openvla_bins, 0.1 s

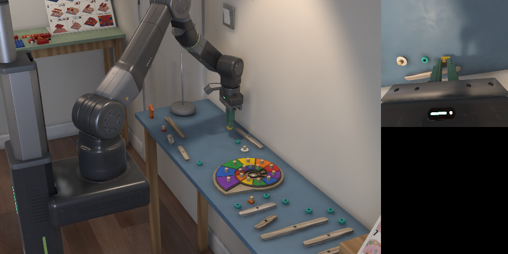R 149 -15 2134, 1 90 44, -32 -41 85, 11. Base. Camera 981, -2 -90 -44

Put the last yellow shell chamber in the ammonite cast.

134 131 108 128 140 133 0 128 128 128
